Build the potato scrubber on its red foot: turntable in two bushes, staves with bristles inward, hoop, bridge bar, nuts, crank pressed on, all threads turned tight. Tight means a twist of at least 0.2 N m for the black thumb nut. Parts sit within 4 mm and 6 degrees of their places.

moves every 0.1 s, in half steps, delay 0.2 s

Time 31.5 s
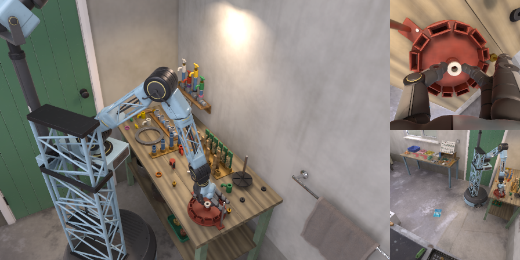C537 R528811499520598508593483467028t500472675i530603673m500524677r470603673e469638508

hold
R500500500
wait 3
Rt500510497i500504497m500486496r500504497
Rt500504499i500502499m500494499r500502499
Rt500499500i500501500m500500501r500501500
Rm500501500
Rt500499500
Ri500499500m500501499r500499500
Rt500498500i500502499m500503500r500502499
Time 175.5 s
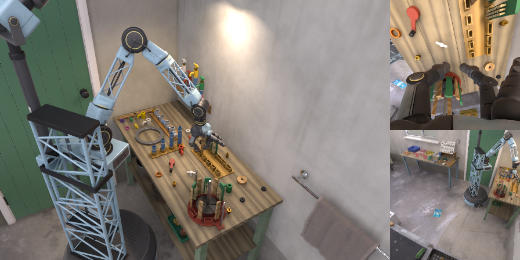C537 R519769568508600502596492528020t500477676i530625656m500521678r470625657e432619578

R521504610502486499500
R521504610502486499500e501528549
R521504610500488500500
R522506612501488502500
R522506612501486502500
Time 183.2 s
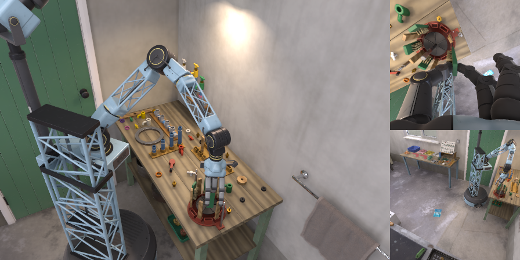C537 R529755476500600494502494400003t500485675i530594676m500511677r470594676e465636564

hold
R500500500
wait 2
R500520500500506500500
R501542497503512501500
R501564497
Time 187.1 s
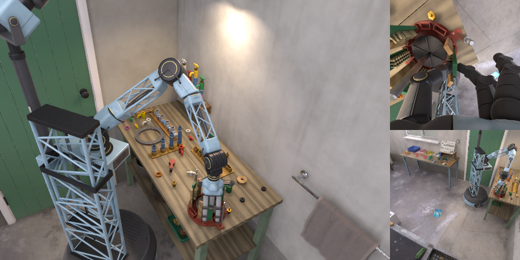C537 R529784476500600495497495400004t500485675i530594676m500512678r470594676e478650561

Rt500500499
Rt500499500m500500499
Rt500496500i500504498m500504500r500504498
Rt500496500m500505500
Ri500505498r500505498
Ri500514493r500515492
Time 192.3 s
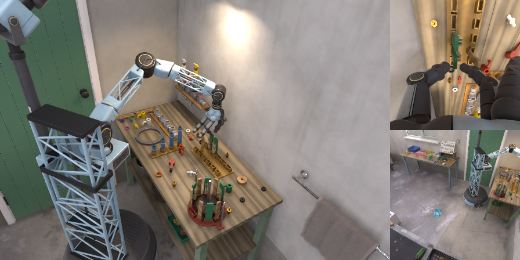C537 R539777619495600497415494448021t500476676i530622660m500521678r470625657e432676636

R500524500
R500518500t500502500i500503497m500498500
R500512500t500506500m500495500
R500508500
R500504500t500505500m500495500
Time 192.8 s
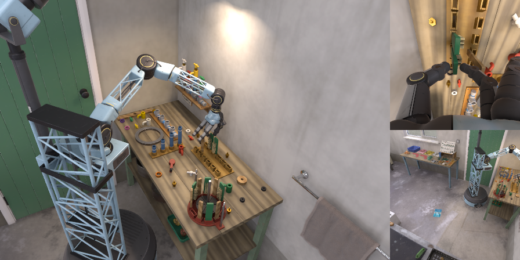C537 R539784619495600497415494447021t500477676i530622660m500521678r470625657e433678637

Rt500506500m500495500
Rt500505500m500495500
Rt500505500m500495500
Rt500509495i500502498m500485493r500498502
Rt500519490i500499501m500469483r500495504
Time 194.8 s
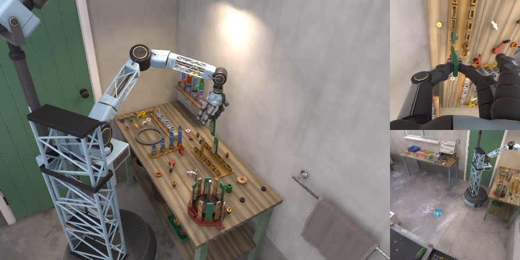C537 R538747618496600497418495443003t500486675i530598675m500513677r470596676e427662631

R479460404498434501500
R476472394500430500500
R474478390500428500500
R474480390499426498500e482432440
R475482392497426499500
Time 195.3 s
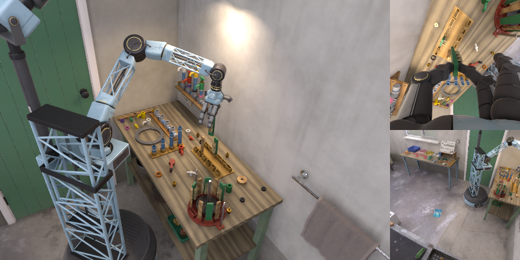C537 R534734596497600496456495410003t500486675i530595677m500513677r470595676e424645620

R474484390497426499500
R474486390497426499500
R474490390499426498500
R475494392500426500500
R476498389498428501500e495446411
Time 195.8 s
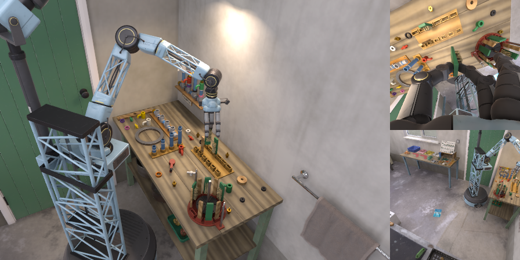C537 R527730569502600495519495402003t500486675i530595677m500513677r470594676e420627602

R476500389497428499500e495452411
R475504392499426498500e493456409
R474506390499426498500
R474510390498426501500
R476514394497428499500
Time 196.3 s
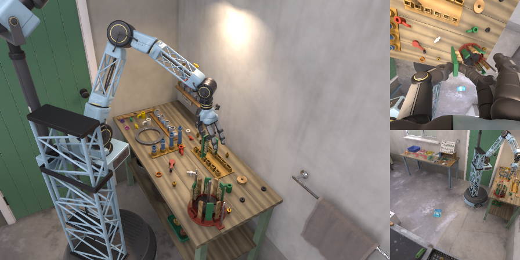C537 R521731541505600497574494433003t500486675i530595677m500513677r470594676e418613578

R476516397499430498500
R478518400500434500500
R479516404500436500500
R481518408497438499500
R479518409499438498500
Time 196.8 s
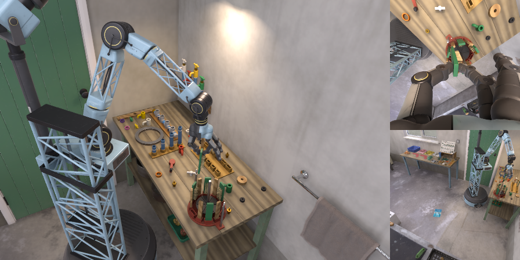C537 R515735515506600500599494488003t500486675i530595677m500513677r470594676e419607557

R479518409499438498500
R481526415500442500500
R484538424498448501500
R489558445498462501500
R494580468497478499500
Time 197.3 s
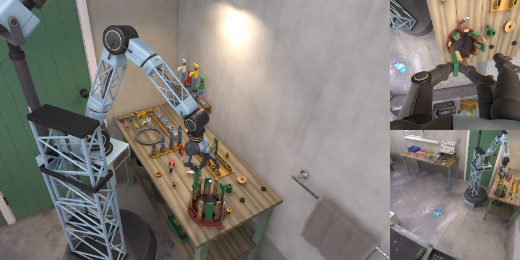C537 R510740493505600504592494539003t500486675i530595677m500513677r470594676e424606544

R497582488e557526499
R499566498e545522504
R500538500e527514501
R498516501e510506501
R498504501
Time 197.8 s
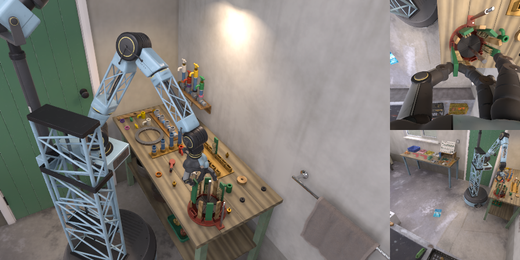C537 R509758487505600503585494552003t500486675i530595677m500513677r470594676e438612541

hold
R500500500
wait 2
R497520499502500496500
R494542499503498493500
R494564499
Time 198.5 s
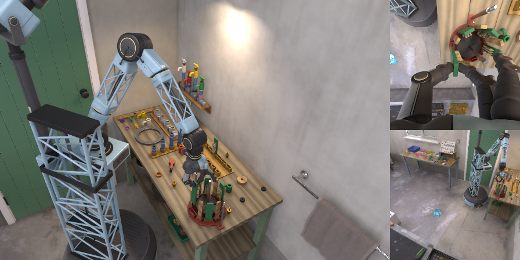C537 R509759487505600503585494552003t500486675i530595677m500513677r470594676e439613541

R500570500501500497500
R499566503
R500552500
R497528499
hold
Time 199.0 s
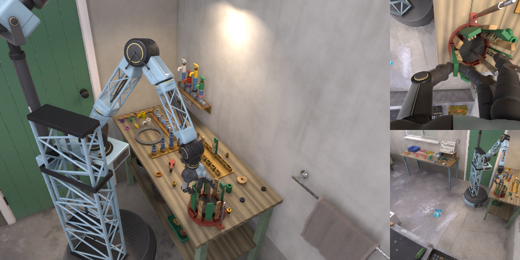C537 R508773487508600504585491552003t500486675i530595677m500513677r470594676e447617537

hold
R500498500
hold
R500502500
R500506500
R500510500
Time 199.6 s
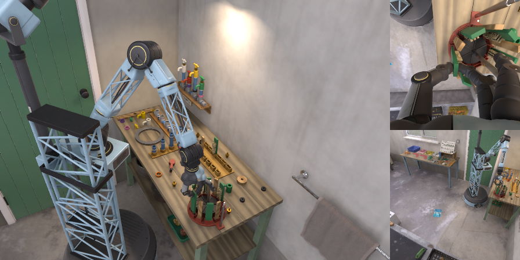C537 R508777487508600504585491552003t500486675i530595677m500513677r470594676e450619536

R500512500t500526486m500459474
R500512500
R500512500
R500512500
R498512501
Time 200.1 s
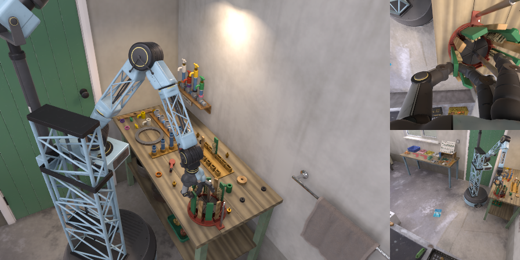C537 R508779487508600505585491552003t500486675i530595677m500513677r470594676e451620535

R498512501
R500512500
R500512500
R500510500t500519492m500470484
R500508500t500506498m500490496
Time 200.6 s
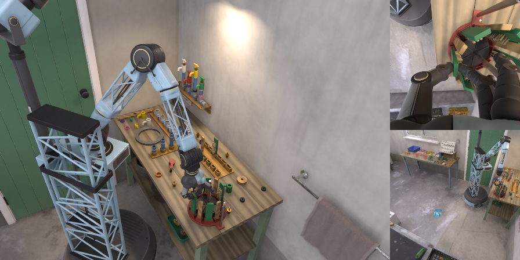C537 R508783487508600504585491552003t500486675i530595677m500513677r470594676e453621534

R500506500t500499500m500500501
Rm500501500
Rt500499499
Rm500500499
Rt500497499m500502499
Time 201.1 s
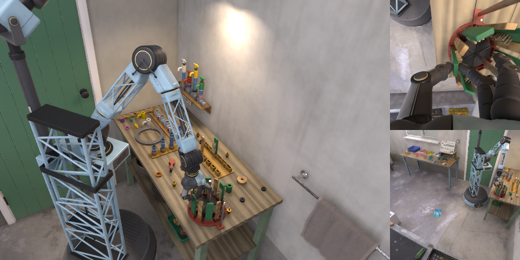C537 R508785487508600505585491552007t500484676i530595677m500515679r470594676e455622533

Rt500496499m500504499
hold
Rt500498500i500510495m500502500r500510495
Rt500498501i500517491m500501501r500517491
R500496500i500522486m500501501r500517490e500500504
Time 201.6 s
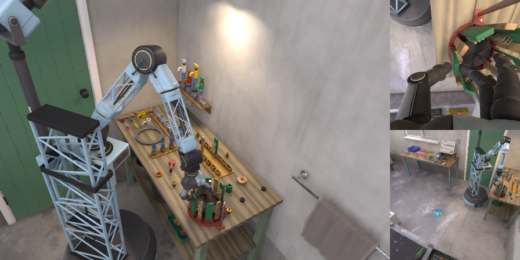C537 R508785487508600505585491552015t500480674i530595676m500518677r470595676e455622533

R500480500i500519487r500516489e489492509
R499460503t500498501m500502500r500515489e475482516
R499444506i500508493e461474521
R500438514r500507495e456472524
R506448539i500503497e459476532
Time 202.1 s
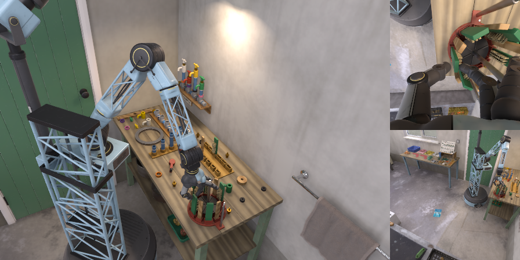C537 R508779487508600505585490552018t500478676i530621660m500520678r470621661e452621535

R509462568t500499500r500501499e462480541
R510474593501498502500e466486551
R513476604r500502498
R513478608
R514478610498498501500
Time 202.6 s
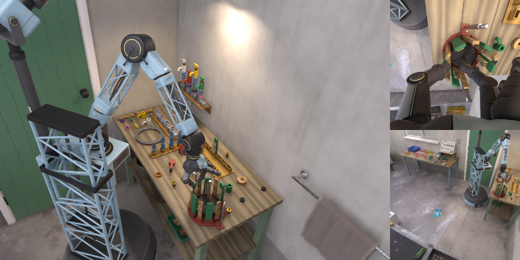C537 R510769502508600505585490552020t500477676i530624657m500521678r470623659e442615544

R514480610
R514480610r500503497
R514484610501498502500
R514488610
R512494611e486504548
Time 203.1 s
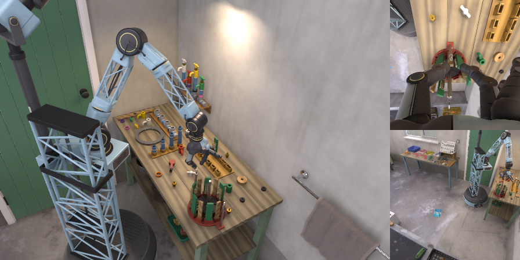C537 R514763529508600504584492553021t500477676i530624657m500521678r470623659e433612556

R512496611e487508549
R512500611e491510549
R512504611501498502500e495514548
R515508612e499518550
R514512610e502520551
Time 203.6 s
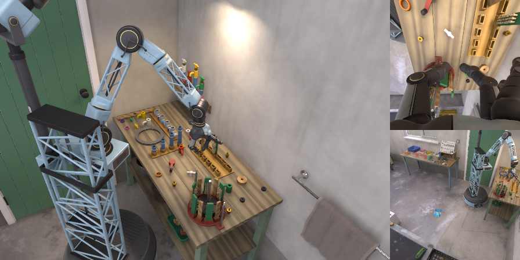C537 R517762557507600504584492554021t500477676i530624657m500521678r470622659e429614568

R514516610500498500500e503524553
R513518608e503526553
R512520611e506530553
R513520608e506530553
R514520606503498501500e506532553
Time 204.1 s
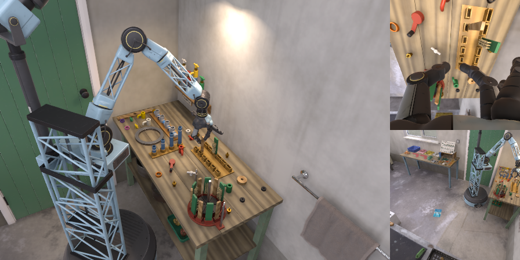C537 R521766585506600503583493555021t500477676i530624657m500521678r470622659e430619582

R513522601e508534552
R510522582e508530542
R506524558500500500500e511524531
R502530529e512520518
R502534511
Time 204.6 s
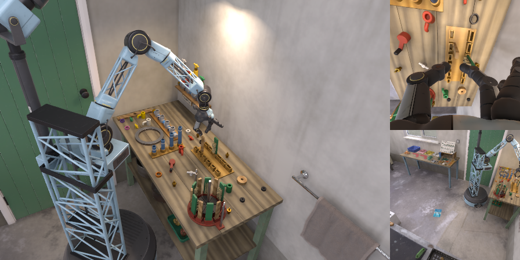C537 R524771609505600504583494556021t500477676i530624657m500521678r470622659e431628595

R500524500
R499510498
hold
hold
hold
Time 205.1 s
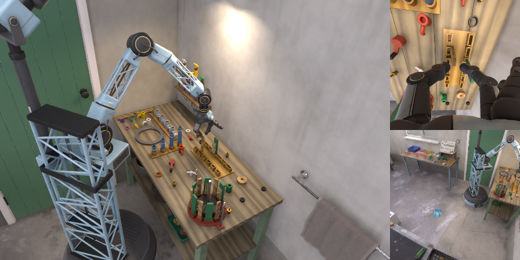C537 R524777611505600504583494556021t500477676i530624657m500521678r470622659e434631598

R500512500500504500500
R500524500500510500500
R498534501500510500500
R500532500500508500500
R499526498
R500520500t500502500m500499500r500502498
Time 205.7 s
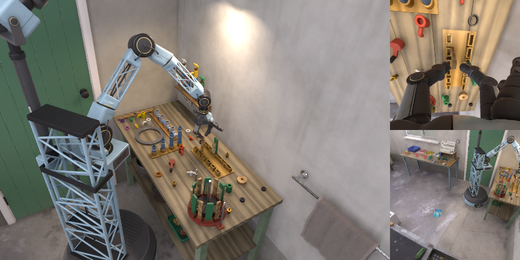C537 R524781611505600503585494552021t500477676i530624657m500521678r470622659e435633600

R498514501t500505500m500495500
R498508501
R500504500t500505500m500495500r500503497
Rt500505500m500495500
Rt500505500m500495500
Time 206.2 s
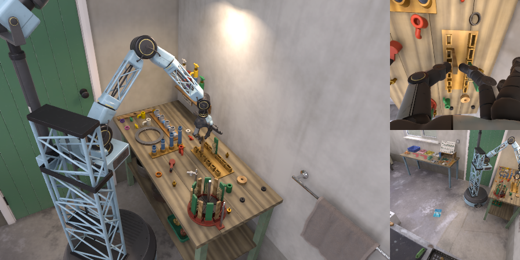C537 R524786611505600503586494550014t500480676i530624657m500518678r470621660e437636601

Rt500505500m500495500
Rt500505498i500499501m500492497r500503497
Rt500515493i500494505m500476488r500500499
Rt500524487i500493506m500462477r500497503
Rt500527485i500492506m500459474r500494505
